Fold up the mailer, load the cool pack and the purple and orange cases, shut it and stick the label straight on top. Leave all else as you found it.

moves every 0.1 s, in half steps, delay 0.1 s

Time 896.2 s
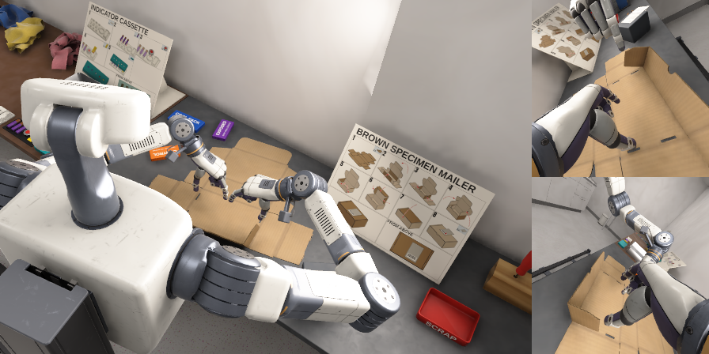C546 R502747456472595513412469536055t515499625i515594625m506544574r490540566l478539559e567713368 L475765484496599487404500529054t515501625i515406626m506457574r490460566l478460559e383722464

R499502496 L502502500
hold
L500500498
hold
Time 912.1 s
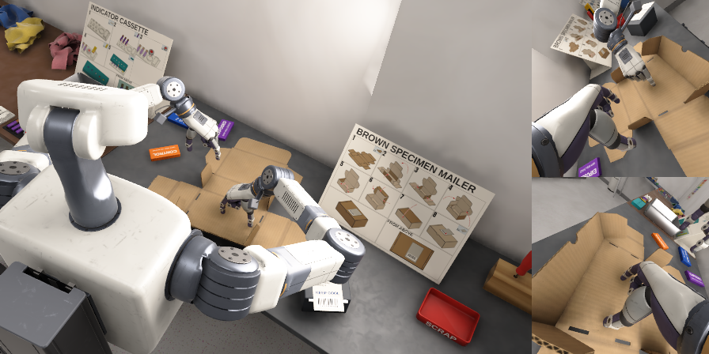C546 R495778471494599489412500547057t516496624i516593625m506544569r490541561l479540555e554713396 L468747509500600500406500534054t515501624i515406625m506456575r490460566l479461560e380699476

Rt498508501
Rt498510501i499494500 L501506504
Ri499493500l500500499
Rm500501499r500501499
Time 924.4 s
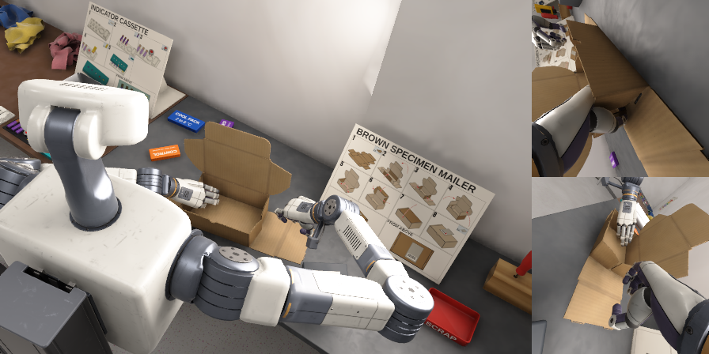C546 R538765451501598521416489553027t516518607i516576607m506543575r490541566l479539560e576695356 L463777489508571570406482529022t518453623i522441620m503391625r487394621l472396602e357722455

R545570486
R531548491
Re500500500
hold
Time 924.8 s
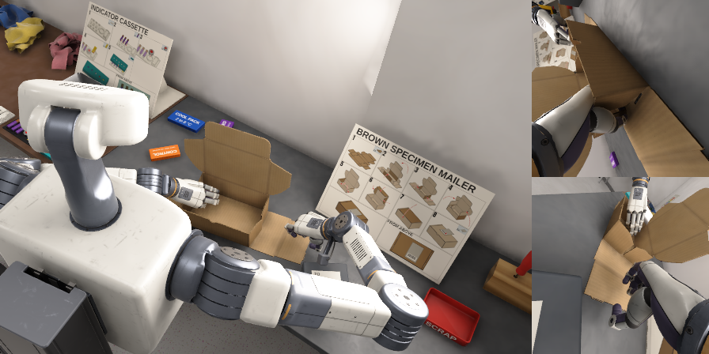C546 R545776449501598521416489553027t516517607i516576607m506543575r490541566l479539560e574700354 L463777489508571570406482529022t518453623i522441620m503391625r487394621l472396602e357722455

hold
R501504504500500500500
hold
hold
R500530508
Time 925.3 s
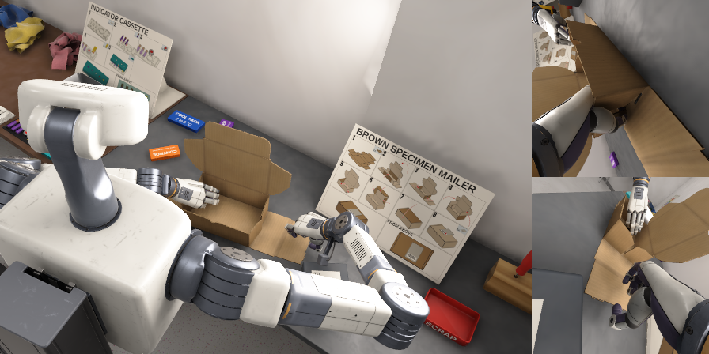C546 R545776449501598522416489553027t516517607i516576607m506543575r490541566l479539560e574699355 L463777489508571570406482529022t518453623i522441620m503391625r487394621l472396602e357722455

R499552512498498500500
R495546513
R493520513
R488512507
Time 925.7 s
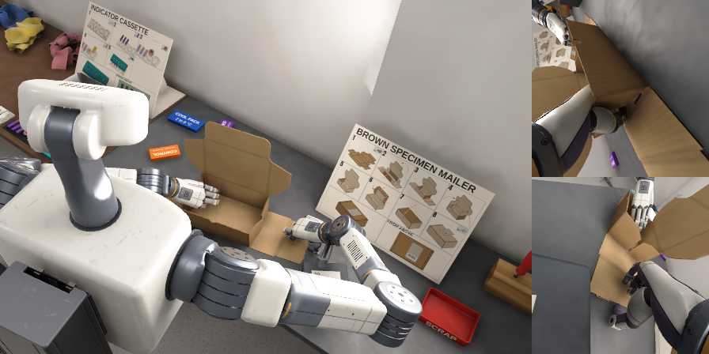C546 R544782450502598521415490552027t516518606i516576607m506543575r490541566l479539560e573703357 L463777489508571570406482529022t518453623i522441620m503391625r487394621l472396602e357722455

R488512507
R490512506
hold
hold
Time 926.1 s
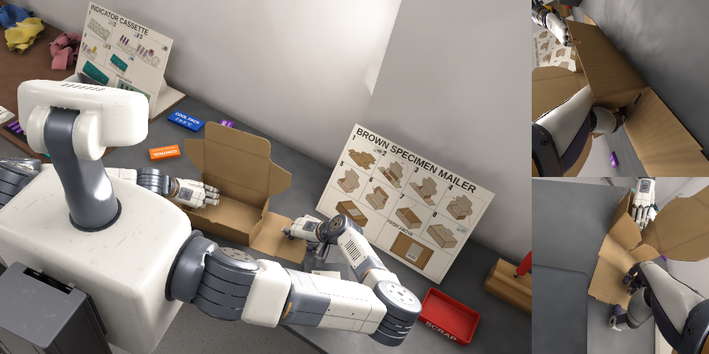C546 R543782451503598521415491552028t515516607i516576607m506543575r490541566l479539560e573703358 L463777489508571570406482529022t518453623i522441620m503391625r487394621l472396602e357722455

Rt502501500
hold
R495508505504500509500
R498502501511500521500
R502496500517500531500t503502499
R504492499520500534500
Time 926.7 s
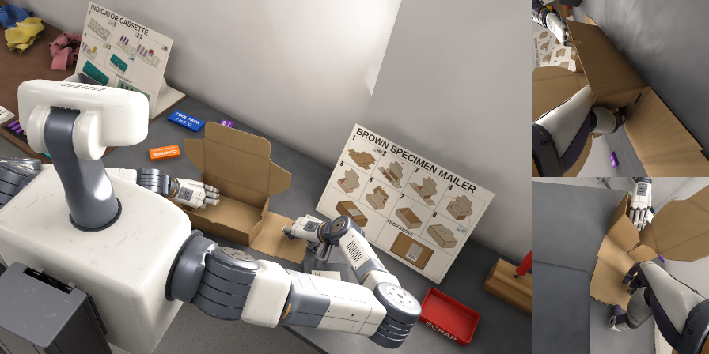C546 R543781451497597524416485552029t515516607i516576607m506543575r490541566l479539560e572704356 L463777489508571570406482529022t518453623i522441620m503391625r487394621l472396602e357722455

R506494501515500524500t503502499
R506500501502500507500
R506506501494500492500
R508506502489500485500e512476509
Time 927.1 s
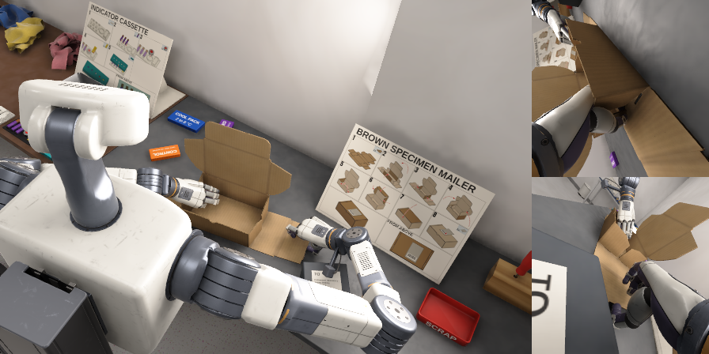C546 R543780450483593532419468550027t517518606i516576607m506543575r490541566l479539560e570708353 L463777489508571570406482529022t518453623i522441620m503391625r487394621l472396602e357722455

R506512501488500481500t499500500e513474516
R503518505484500475500
R494520507485500478500t498499500
R489514510
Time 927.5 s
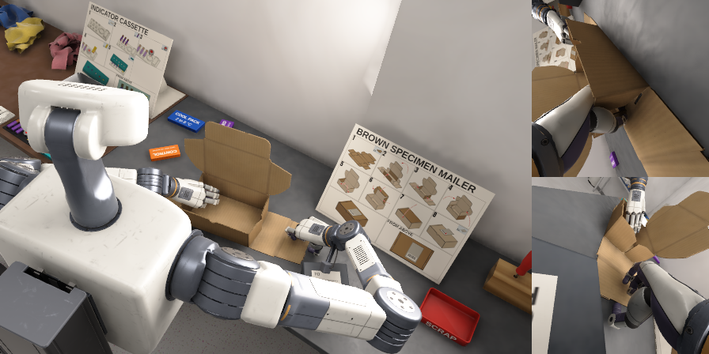C546 R545781450496597525416483552026t517519606i516576607m506543575r490541566l479539560e573704356 L463777489508571570406482529022t518453623i522441620m503391625r487394621l472396602e357722455

R487508509501500502500t499498501
R494498507509500515500
R499492504513500524500
R501486502516500527500
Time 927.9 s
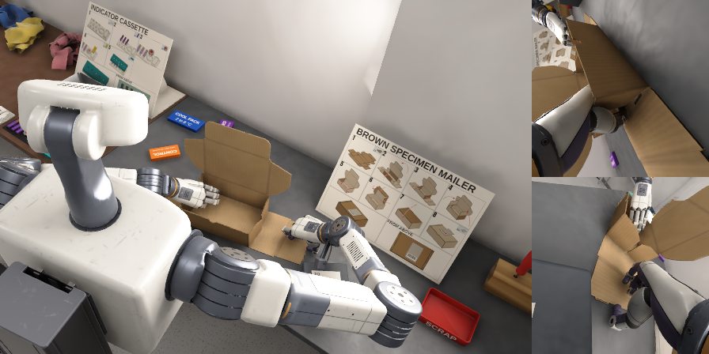C546 R543781450498597524416486552028t516516607i516576607m506543575r490541566l479539560e573703357 L463777489508571570406482529022t518453623i522441620m503391625r487394621l472396602e357722455

R501482502516500527500
R501480504516500527500
R499480506515500524500t501502499
R497480505510500517500
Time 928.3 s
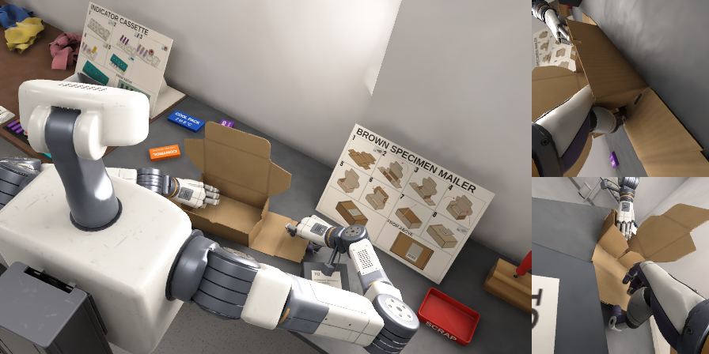C546 R543777450481592534420466549029t516515607i516576607m506543575r490541566l479539560e571707352 L463777489508571570406482529022t518453623i522441620m503391625r487394621l472396602e357722455

R494478507507500512500
R492478508506500510500t501503498
R489474510505500512500 Lt497498498m503505500
R485466509505498512500e505490497 Lt497501499m504505500
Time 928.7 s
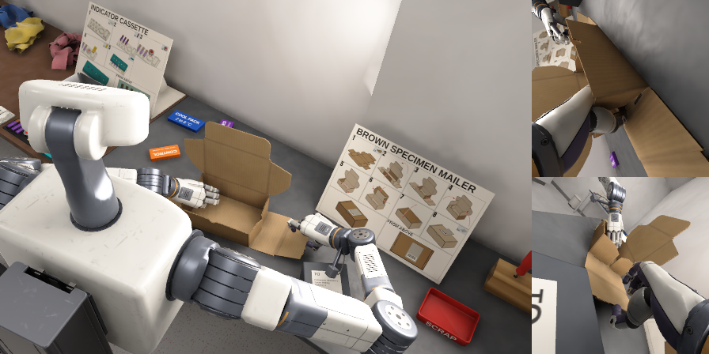C546 R542772451473588540424455547028t516517607i516576607m506543575r490541566l479539560e570709350 L463777489508571570406482529022t518453623i522441620m502391625r487394621l472396602e357722455

R479456511505498512500t500502499 Lt496502499m505506500
R473450516506500510500 Lt497497498m506506500
R467448518504500507500 Lt498490496m507505501
R460446519t500500499 Lt500487495m507504502
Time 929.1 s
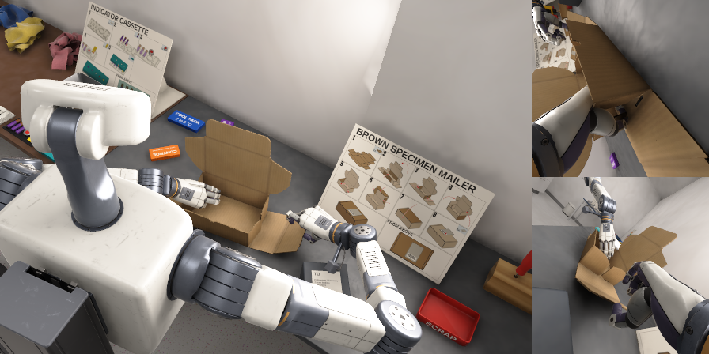C546 R539764452467584543427448545026t516519606i516576607m506543575r490541566l479539560e571706349 L463777489509571570406483529025t515460623i522446620m503395624r487394621l472396602e357723455

R455446522500500500500t500499500
R451448523497500497500
R446456526494500492500
R442464527492498490500t500499500
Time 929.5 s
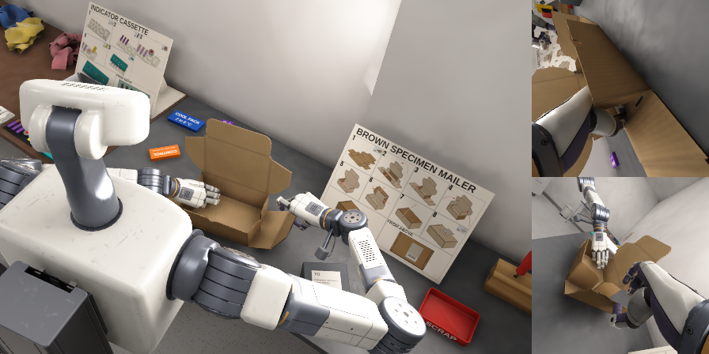C546 R530753456467584543427448545026t516519606i516576607m506543575r490541566l479539560e573703350 L463777489509570570406483529024t515459623i522445620m504395625r487394621l472396602e357723455

R437472528494492492500t500499500e506484543
R435482527495488497500e502490550
R449490522496490499500e498500541
R474498514498494500500e497504520
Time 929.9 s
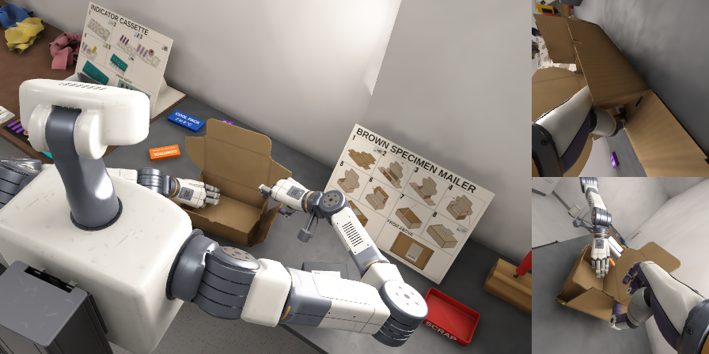C546 R518747460469587538422454543027t516518606i516576607m506543575r490541566l479539560e574700358 L463777489509570570406483529024t515459623i522445620m504395625r487394621l472396602e357723455

Re499504506
hold
Rt501499500
R497502505
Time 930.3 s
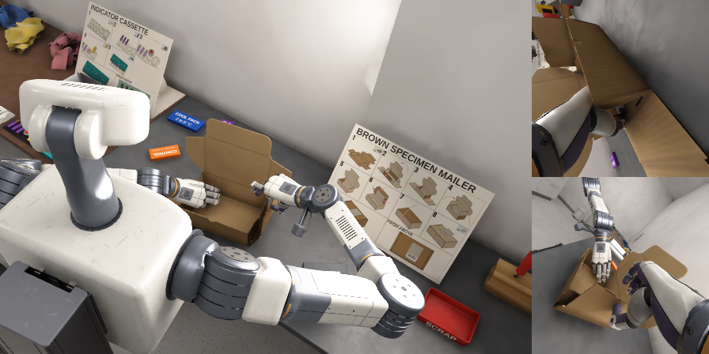C546 R515746461469588536421455542027t516518606i516576607m506543575r490541566l479539560e574700360 L463777489509570570406484529024t515459623i522445620m504395625r487394621l472396602e357723455

R476500515499502498500
R453500523497504495500t500499500
R439502530496504493500
R436508531492504490500e495482561
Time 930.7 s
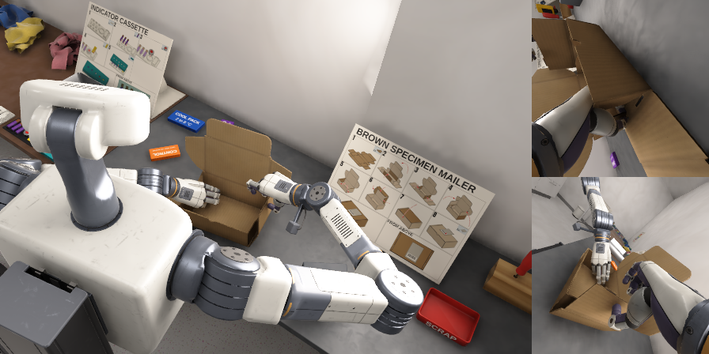C546 R510746463470589536421456543028t517517607i516576607m506543575r490541566l479539560e573700364 L463777489509570570406483529024t515459623i522445620m504395625r487394621l472396602e357723455

R441516529491504487500e494476565
R446524526493504488500t500501500e490480564
R455532522492504490500
R462538519494502490500
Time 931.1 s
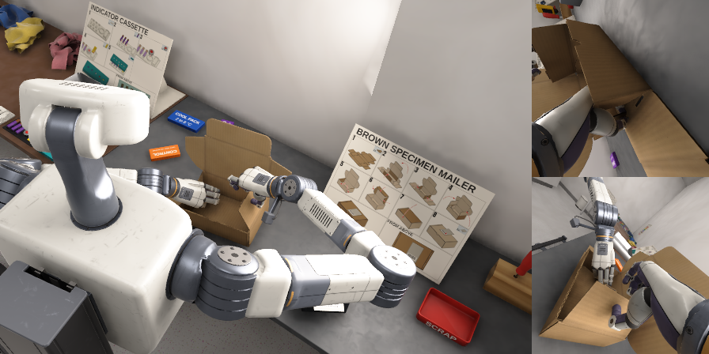C546 R499749468478592532419465547029t516516607i516576607m506543575r490541566l479539560e572697376 L463777489509570570406484529024t515459623i522445620m504395625r487394621l472396602e357723455

R469544517494502492500t500501499
R476550513496502493500
R488554507497502495500
R501548502498500500500
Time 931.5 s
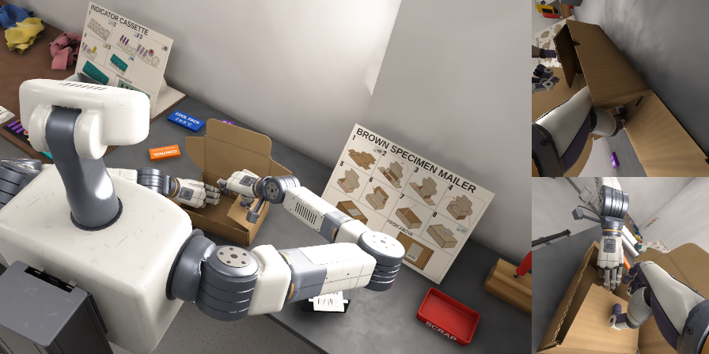C546 R492757470484595528418472549027t516518606i516576607m506543575r490541566l479539560e569698384 L463777489509570570406484529024t515459623i522445620m504395625r487394621l472396602e357723455

R520504495506498510500
R540456487514496520500
R561436478520496528500
R577442472521494532500t500499500
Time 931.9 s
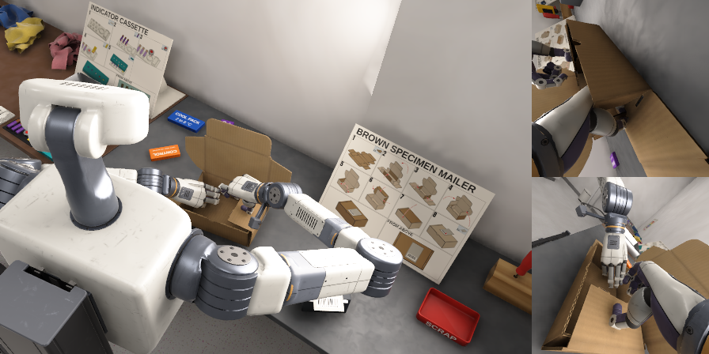C546 R495758469479593531419466548027t516518606i516576607m506543575r490541566l479539560e569701379 L463777489509571570406484529024t515459623i522445620m504395625r487394621l472396602e357723455

R587460466519494532500
R596472464519492530500t500498500
R600486461515492524500e499516432
R600496461512490519500t500499500
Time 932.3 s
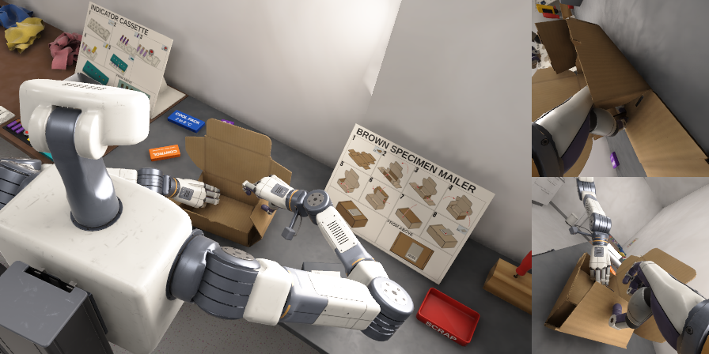C546 R510748463460582541426445539027t516518606i516576607m506543575r490541566l479539560e570708360 L463777489509570570406484529024t515459623i522445620m504395625r487394621l472396602e357723455

R602500462509488515500e492514465
R600502461507488514500e485528476
R600504461507488514500e483530485
R594504464507488514500t500501500e486526499
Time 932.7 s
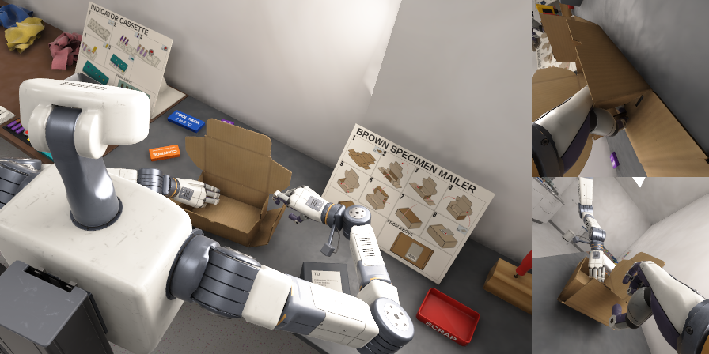C546 R529748454448574543431434529028t516517607i516576607m506543575r490541566l479539560e569711352 L463777489509570570406484529024t515459623i522445620m504395625r487394621l472396602e357723455

R564502477
hold
R506500501
hold
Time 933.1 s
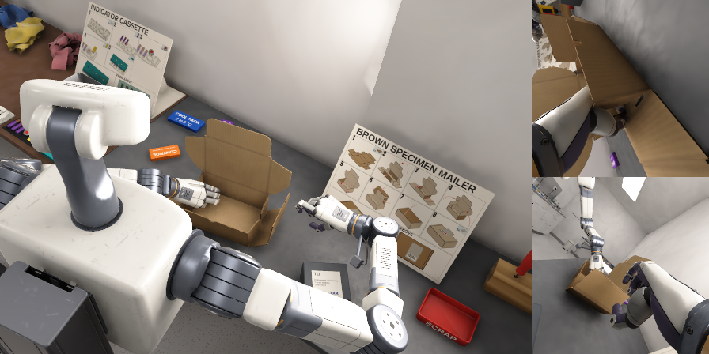C546 R542748449441569542434429524027t516518607i516576607m506543575r490541566l479539560e567714351 L463777489509570570406484529024t515459623i522445620m504395625r487394621l472396602e357723455

hold
Rt500499501i500501502
Rt501495508i500507511m499501511r500500503l500499501
Rt502486515i501518517m498512532r499499523l502496512
Rt499476515i503524514m498539547r496527550l499509537
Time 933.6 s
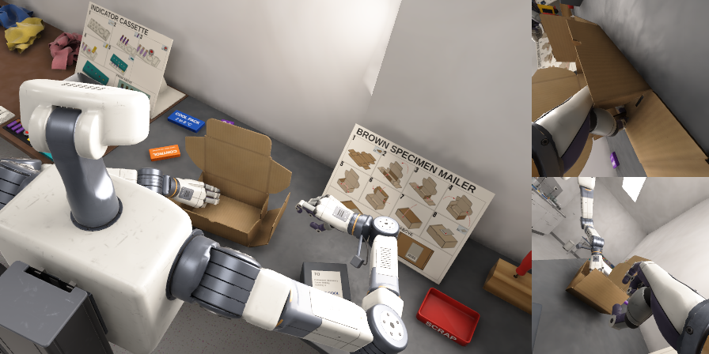C546 R542748449441569542433429524029t516516609i516578611m506543577r490541567l479539560e567714351 L463777489509570570406484529024t515459623i522445620m504395625r487394621l472396602e357723455

Rt498476509i504518507m499559538r497555551l494540546
Rt499485502i504508501m500551518r498560531l491562531
Rt500494499i502504499m500524502r500542507l494553508
Rt500497499i501503499m500510499r501519498l498528495
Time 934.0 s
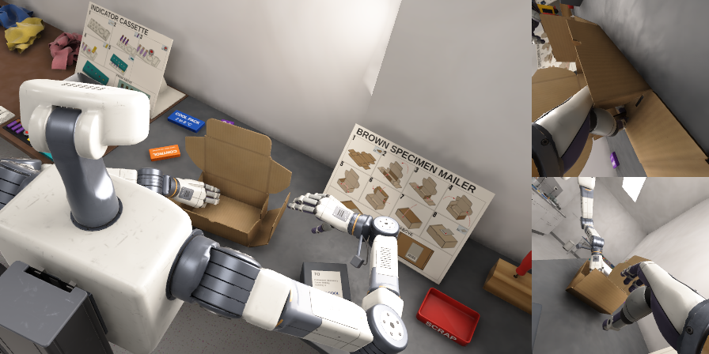C546 R542748449441569542433429524094t515491624i520603625m504596626r487586623l474573610e567714351 L463777489509570570406484529024t515459623i522445620m504395625r487394621l472396602e357723455

Rr500509498l500512494
hold
hold
hold
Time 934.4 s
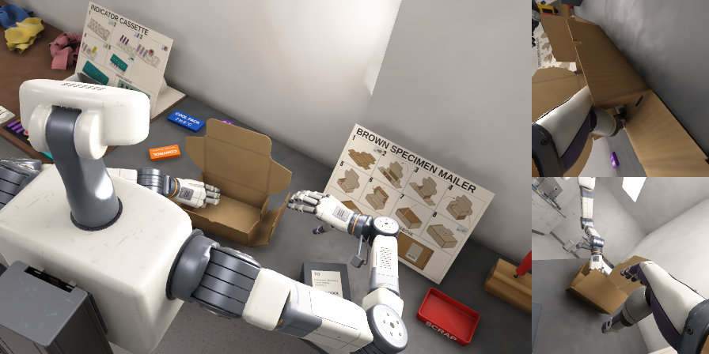C546 R542748449441569542433429524096t515488623i521605625m504606625r487607621l472601604e567714351 L463777489509570570406484529024t515459623i522445620m504395625r487394621l472396602e357723455

hold
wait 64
R501504504t500502501i500498500m500498500r500498500l500499501
R501518502500500502500t500518502i500488501m500487500r500487500l500490505
R501534502501500504500e482526506
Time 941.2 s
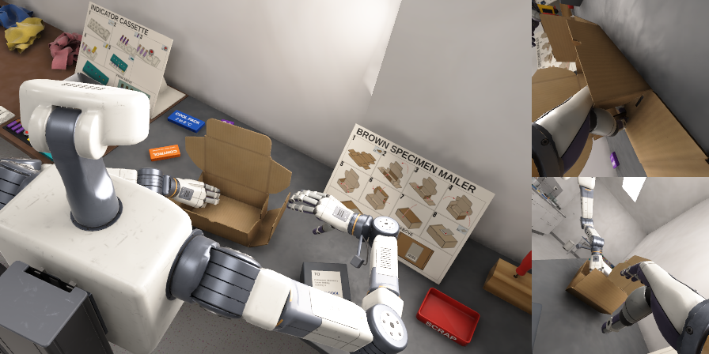C546 R542748449441569542433429524096t515488623i521602625m504605625r487605621l472602603e567714351 L463777489509570570406484529024t515459623i522445620m504395625r487394621l472396602e357723455

R500544500501500504500t500514500i500491499m500487500r500488500l501491504e475536508
R498544501501500504500t500508499i500492499m500488500r500489500l501491502
R490538506i500496500m500495501r500494500l500496501
R481534510501500502500i500495500m500495500r500495500l500496501
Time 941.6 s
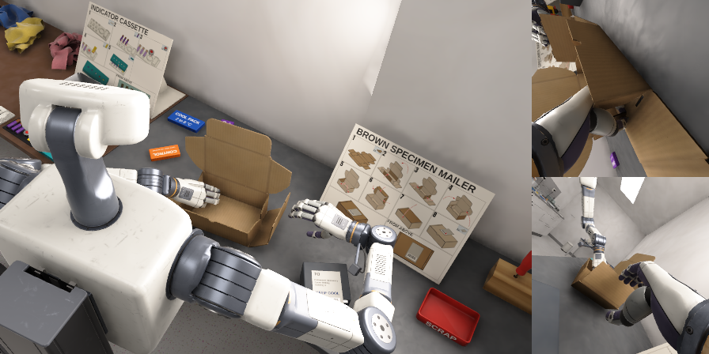C546 R542756449439567543436427523066t515507624i521589625m504588625r487589621l473589609e563720353 L463777489509570570406484529024t515459623i522445620m504395625r487394621l472396602e357723455

R469526517501500502500t500504500i500498500m500499500r500497500l500499500
R458520520t500509500i500496500m500498499r500498500
R451516523500500502500t499500500i501498500m500499500
R451514523m500499500
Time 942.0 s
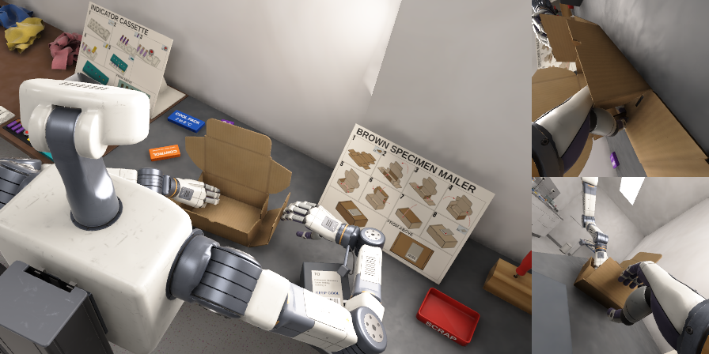C546 R535760451438566543437426522057t515514624i520585625m504585625r487585621l473587609e560724355 L463777489509570570406484529024t515459623i522445620m504395625r487394621l472396602e357723455

R451512523t500495500
R451508523e490510508
R453504523e492508508
R455500524e491508510
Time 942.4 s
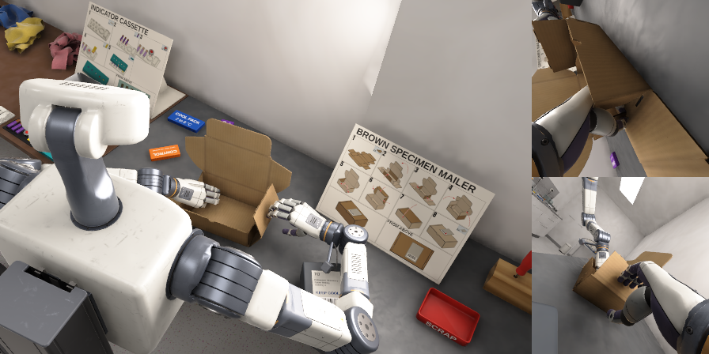C546 R525762455438565543437426522060t515510624i521584625m504585625r487585621l473587609e557727356 L463777489509570570406484529024t515459623i522445620m504395625r487394621l472396602e357723455

R457500522i499500500e492510508
R460498521e492510508
R462496519e492508508
R465494518e494506509
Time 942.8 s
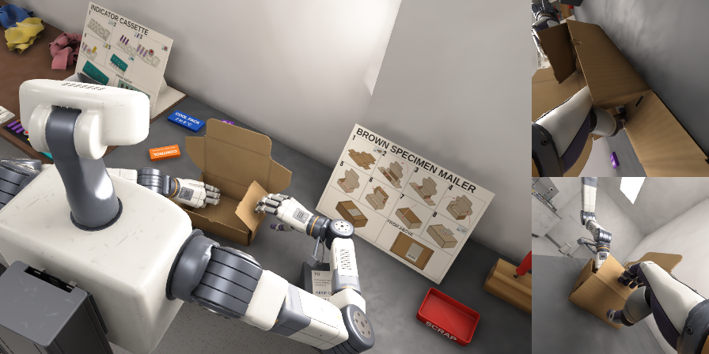C546 R516761459438565543437426522060t515509624i521584625m504585625r487585621l473587609e556729358 L463777489509570570406484529024t515459623i522445620m504395625r487394621l472396602e357723455

R467494516e494504507
R469496515e494506507
R481498512e497504505
Ri501501500e498502501
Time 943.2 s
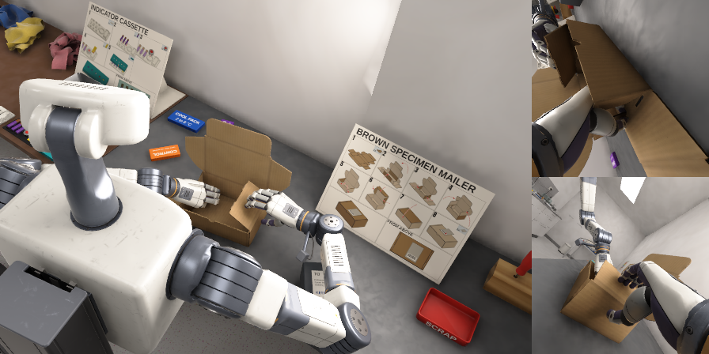C546 R510760462438565543437426522060t515509624i520584625m504585625r487585621l473587609e555730360 L463777489509570570406484529024t515459623i522445620m504395625r487394621l472396602e357723455

hold
hold
hold
R499504504494502490500t500512500i500488500m500488500r500488500l500488500
R497506505490504481500
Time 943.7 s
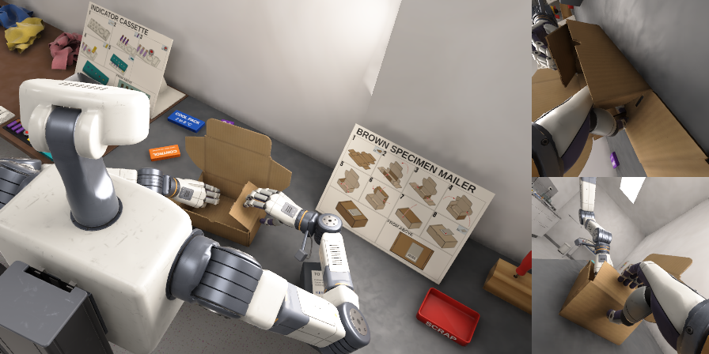C546 R509760462438566543437426523060t515510624i521585625m504584625r487585621l473587609e554730360 L463777489509570570406484529024t515459623i522445620m504395625r487394621l472396602e357723455

R496508507488504474500t500502500i500499500m500499500r500495500l500495500
R496508507486504474500t500503500i500502500m500505500
R496508507484504473500
R496508507484504473500t500510499i500494500m500496500r500496500l500497500e530464514
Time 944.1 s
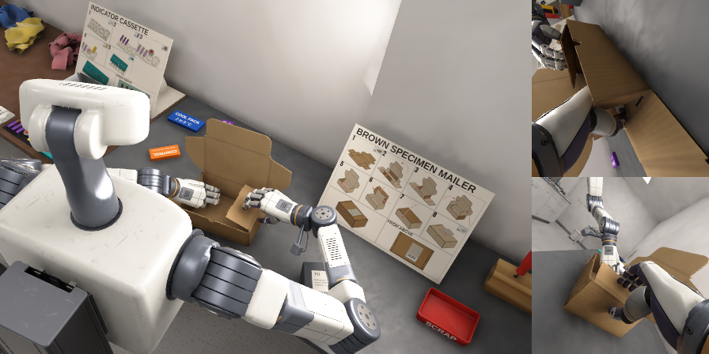C546 R509761462452579538426440530049t515517624i521580625m504580625r487577622l473579609e558726360 L463777489509570570406484529024t515459623i522445620m504395625r487394621l472396602e357723455

R498510508486504474500t500509499i500493500l500496500e527462517
R499510506486504474500t500505499l500496500
R499508506486504474500t500505499i500494499m500497499r500496500l500496500
R497510505484504473500
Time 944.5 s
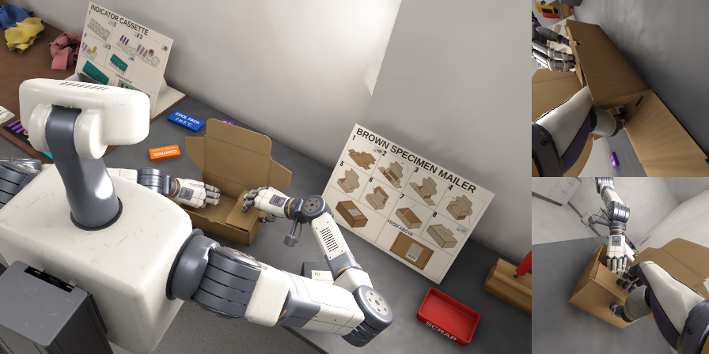C546 R509763463468590531418458538039t515523624i521577626m504576625r487573622l472575609e563718363 L463777489509570570406484529024t515459623i522445620m504395625r487394621l472396602e357723455

R499510506484504473500t500504500m500497500
R499510506486504474500r500499500l500499500
R499512506484504473500i499496500r500499500l500499500
R496512507485504471500
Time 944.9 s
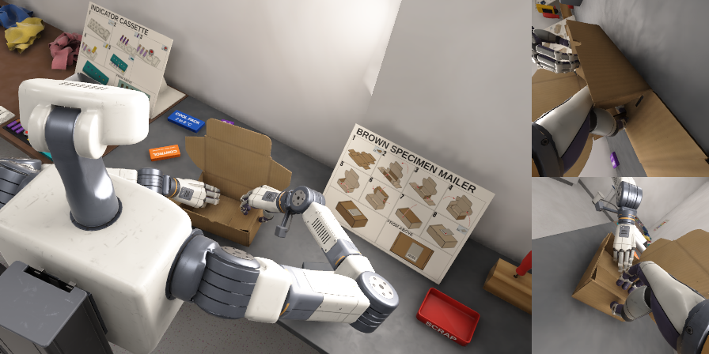C546 R509765463486596523413477543034t515525624i521574625m504574625r487570622l472572609e566713369 L463777489509570570406484529024t515459623i522445620m504395625r487394621l472396602e357723455

R496512507483504471500
R496512507483504471500i500499500
R496514507483506471500
R496516507485504471500t501504499i500497500m500497500r500497500l500497500
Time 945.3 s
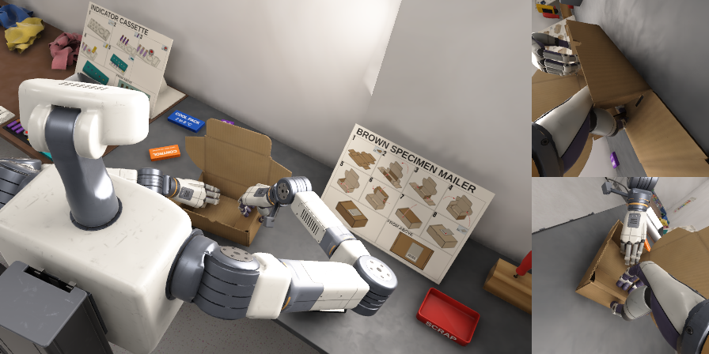C546 R509766463506599512412500547032t515526624i521572625m504573625r487570622l472572609e566709376 L463777489509570570406484529024t515459623i522445620m504395625r487394621l472396602e357723455

R497522505486496482500t500503500i500498500
R498530501487488493500t500501500i500499500m500498500
R500532502492488500500i500501500
R500528500t501500500m500501500
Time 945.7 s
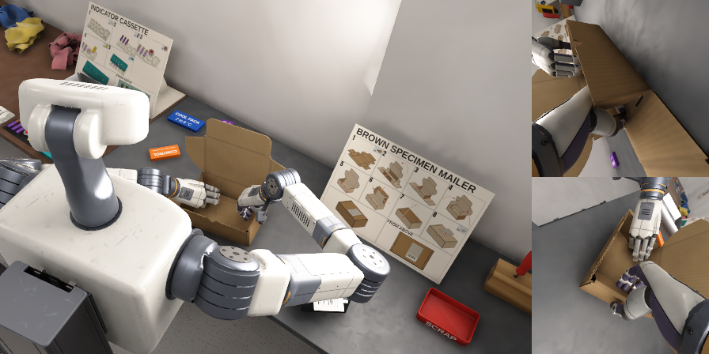C546 R508770463517599504411513544031t515525624i521570625m504571625r487567621l472569609e564709383 L463777489509570570406484529024t515459623i522445620m504395625r487394621l472396602e357723455

R500524502
R500522502t500499500
R501516502i500501500
hold
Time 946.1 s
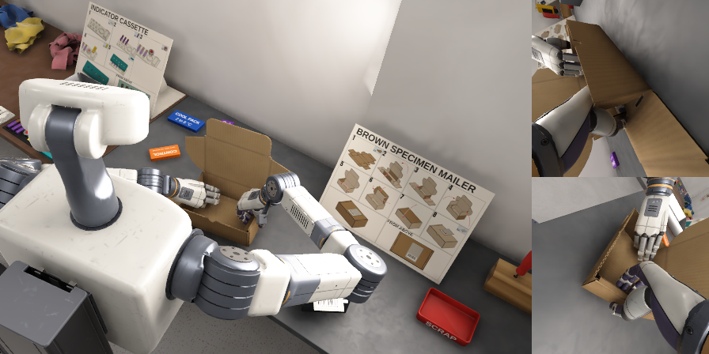C546 R508773463516599504410513542033t515524624i521571625m504572625r487567621l472569609e562711384 L463777489509570570406484529024t515459623i522445620m504395625r487394621l472396602e357723455

Rt500499500r500503500l500503500
Rr500505500l500506500
Rt500499500r500505500
Rt500501500i500499500m500499500r501500500l500497500
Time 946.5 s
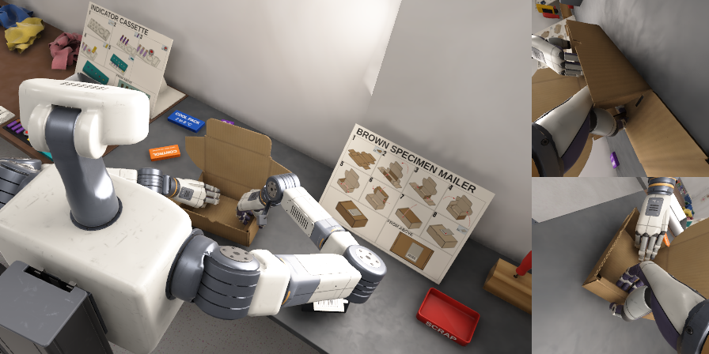C546 R508774463516599504410513542034t515523624i521572625m504572625r487571622l472573609e562711384 L463777489509570570406484529024t515459623i522445620m504395625r487394621l472396602e357723455

R504502501500500502500t500505500i500501500m500501500r500495500
R506502500501498504500r500495500
R508502500504498509500r500495500l500495500
R508500500505498512500t500504499i500498500m500499500r500498499l500501500e510496486
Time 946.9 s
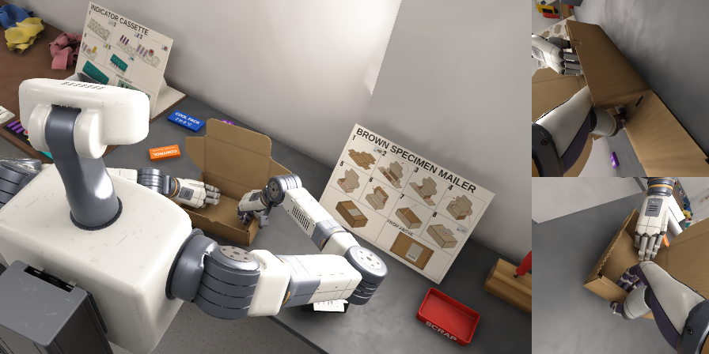C546 R509774463514599505410511542032t515526624i521573625m504573625r487570622l472569609e563711383 L463777489509571570406484529024t515459623i522445620m504395625r487394621l472396602e357723455

R508500500505498512500t501515496i500492499m500495499r500497499
R510500500504496509500t503525491i500486497m500492498r500495498
R508500500503496511500t503526490i500485496m500492498
R508500500503498511500t503524491i500485496m500492498r501495499l500498500
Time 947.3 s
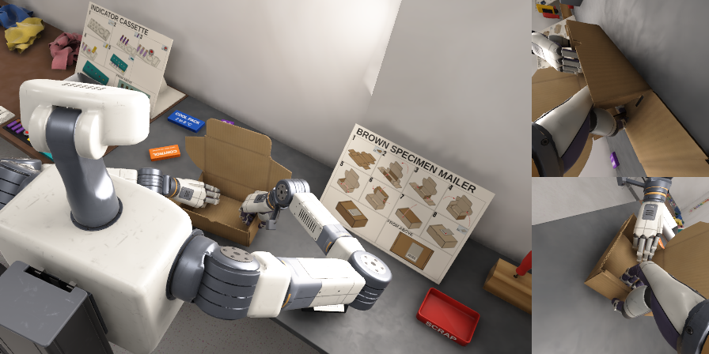C546 R510774462507599508408503540021t515534623i521569625m504570625r487568621l472570609e564711380 L463777489509571570406484529024t515459623i522445620m504395625r487394621l472396602e357723455

R506498500505498512500i499485496m500492498
R506498500506498510500i499485496m500492498r501495499
R506496500504498509500t502521492i499485496m500492498r500495499l501497500
R506496500503498511500t502520492i500486496m500493498r500495499
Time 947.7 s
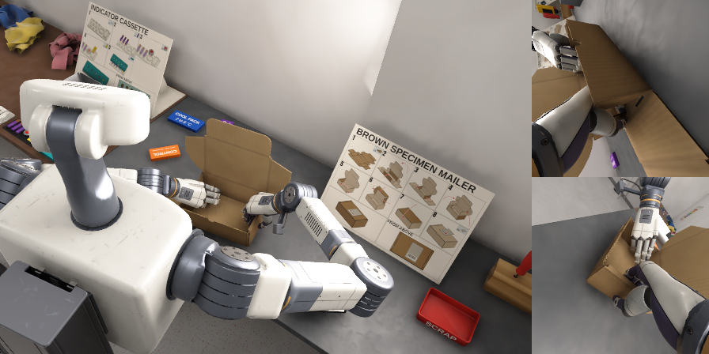C546 R511774462499599512408495538012t516539622i520565624m504566624r488565621l472568609e565712376 L463777489509570570406484529024t515459623i522445620m504395625r487394621l472396602e357723455

R506498501504498509500i500487496m501493498l500497500 Lm500498500
Rt501518492i500488496m500495499r500498500l500497500 Lm500495500
Rm500494499l500497500 Lm500494500
Ri499487496 Lm501494500
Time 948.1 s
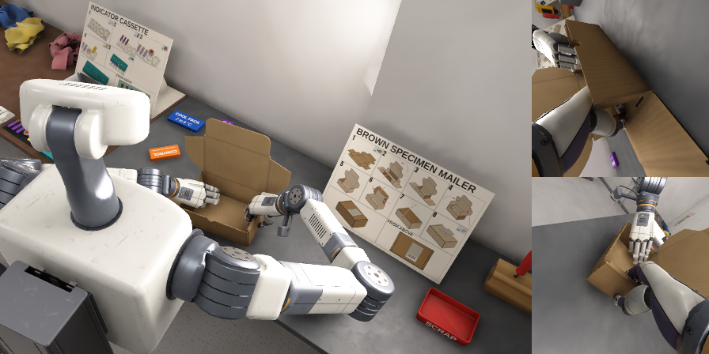C546 R512773462494599514408489537004t516543621i521561624m504562624r488563621l472564609e565712374 L463777489509570570406483529024t515459623i522445620m503395625r487394621l472396602e357723455

R500502502497500495500t501519492i499486496m501493498r500497499l500498499 Lm503493500
R497506503491502485500t501519491l500498499 Lm505493499
R495510503489502477500t501520491i500486495
R495514503488502472500
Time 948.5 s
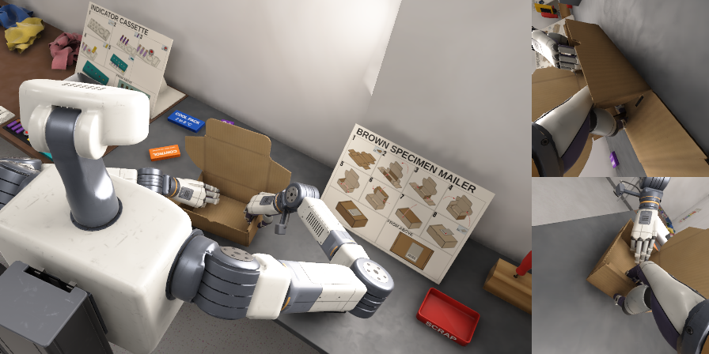C546 R511774462500599511407496538004t516542622i520560624m505561624r488562621l472562609e565712376 L463777490508570570406483529025t515459623i522445620m502393625r487394621l472396602e357722455

R495516503486502472500
R497518503486504472500
R499518504489504477500
R501518502493502486500
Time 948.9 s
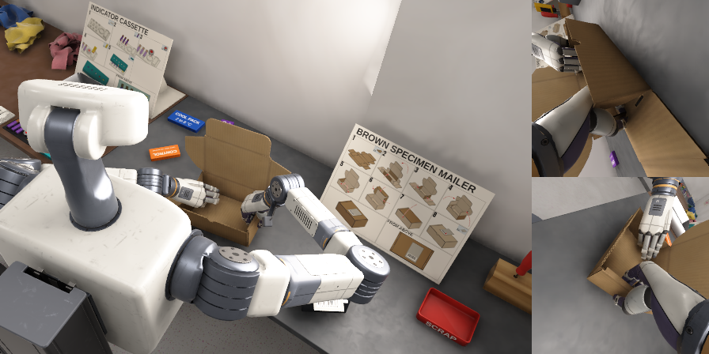C546 R511774462519598504409516539004t516541623i521559624m505560624r488560620l472561609e564709383 L463777490508570571406483528025t515459623i522445620m502393625r487394621l472396602e357723455

Rt501523489i500488496
hold
hold
R504514501501498511500t500512495i499494498m500497499
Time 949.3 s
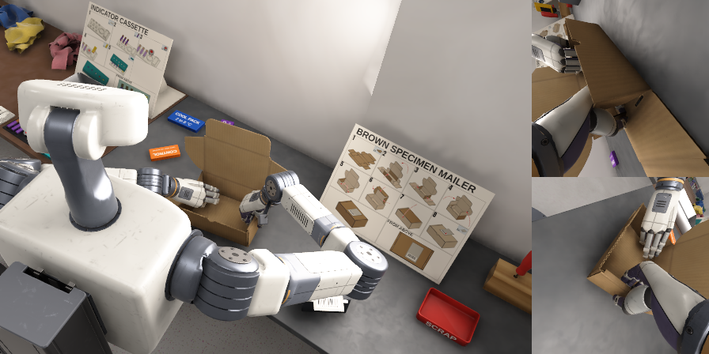C546 R511774462523597503410520540004t516540623i521559624m505560623r488560620l472561609e563709385 L463777490508570570406483528025t515459623i522445620m502393625r487394621l472396602e357723455

R504508501505498520500t499500500i499500500m500499500
R504504501510498527500t500498500i500502500m500502500r500502500l500502500
R503500503510498527500t500497500i500505500m500505500r500505500l500505500
R501498504506498518500t500490500i500510500m500509500r500508501l500509500
